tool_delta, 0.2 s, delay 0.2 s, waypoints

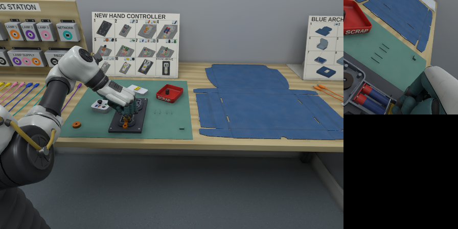R -147 418 548, 2 100 2, 100 -2 -2, 0, tips 21 44 81, 18 45 123, 6 44 75, -10 41 66, -23 38 60. Base. Camera 458, 1 60 80, 100 -1 0

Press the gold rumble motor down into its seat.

R497497510502497498500t500501500i499505502m500500500r500500500l500500501 B500500500
